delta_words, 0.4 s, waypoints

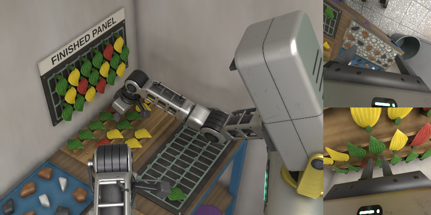R -154 987 1053, -34 91 23, -56 0 -83, 24. L -86 743 453, 0 100 0, -23 0 -97, 110. Base. Camera 1042, 0 67 74, 100 1 0

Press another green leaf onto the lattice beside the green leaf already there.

R left 13 down 32 away 7 tipaway 0 close 4 L right 0 B500500500
